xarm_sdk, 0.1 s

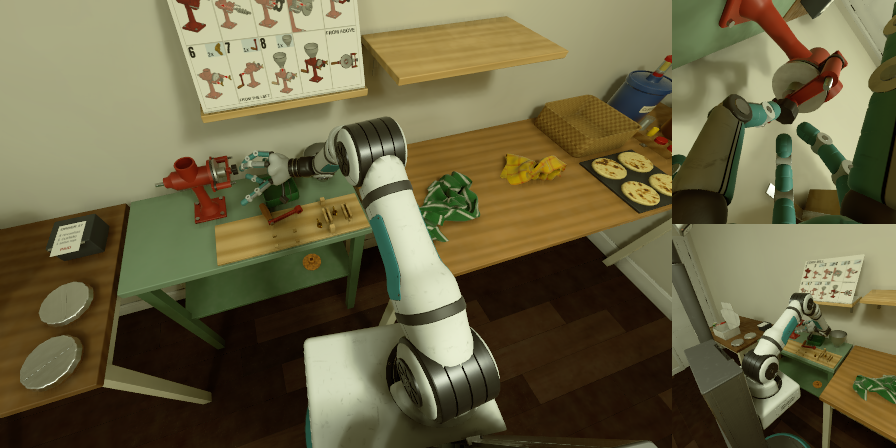R 725 350 155, 25 95 -17, 16 13 98, 26, tips 0 -20 147, 113 -37 129, 13 18 146, -13 17 147, -112 -37 129. Base. Head -9 54. Camera 16 176 789, 58 -10 -81, -16 -99 0
arm.set_servo_cartesian([724.8, 350.4, 155.3, 99.8, -7.0, 164.0])
arm.set_gripper_position(141)
arm.move_thumb(0.0, -19.9, 146.9)
arm.move_index(113.0, -36.5, 129.0)
arm.move_middle(13.0, 17.7, 146.5)
arm.move_ring(-12.8, 17.3, 146.9)
arm.move_little(-112.1, -36.9, 129.1)
base.move(0.0, 0.0, 0.0)
head.move(-9.3, 53.9)

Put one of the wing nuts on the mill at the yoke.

arm.set_servo_cartesian([711.8, 339.0, 146.1, 104.4, -6.8, 157.5])
arm.set_gripper_position(101)
arm.move_thumb(0.0, -15.9, 146.9)
arm.move_index(113.0, -36.5, 129.5)
arm.move_middle(10.0, 13.7, 146.5)
arm.move_ring(-9.8, 13.3, 146.9)
arm.move_little(-112.5, -37.1, 128.6)
